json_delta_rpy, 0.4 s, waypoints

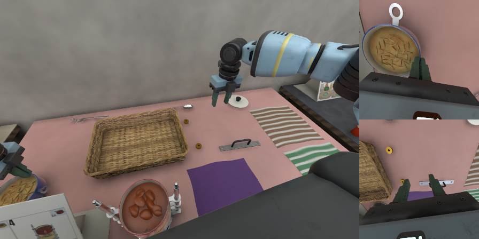R 565 -339 983, 0 2 -100, 1 -100 -2, 49. L 546 443 859, 0 0 -100, 99 -17 0, 3. Base. Head -18 46. Camera 164 -24 1367, 66 -22 -72, -31 -95 0

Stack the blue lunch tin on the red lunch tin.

{"right": {"position": {"x": -0.4, "y": -0.5, "z": 0.0}}, "left": {"position": {"x": 7.2, "y": -47.1, "z": 148.0}, "rotation": {"roll": 0.0, "pitch": 1.4, "yaw": 0.6}, "grip": 0.00}, "base": {"forward": 0.1, "left": 0.0, "turn_left": 0.0}}
